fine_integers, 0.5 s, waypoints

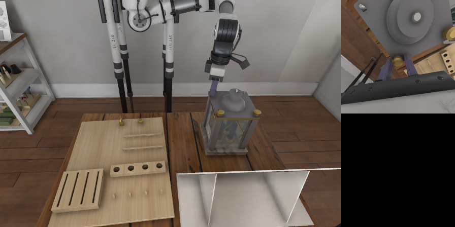R 589 291 227, -1 0 -100, 94 -34 -1, 33. Base. Camera 1183 65 646, -74 8 -67, 8 100 3
58925,29094,22672,-25716,-17957,83,3312,0,0,0

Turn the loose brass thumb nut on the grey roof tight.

58977,29029,22739,-10914,-29414,19,3312,0,-6,0
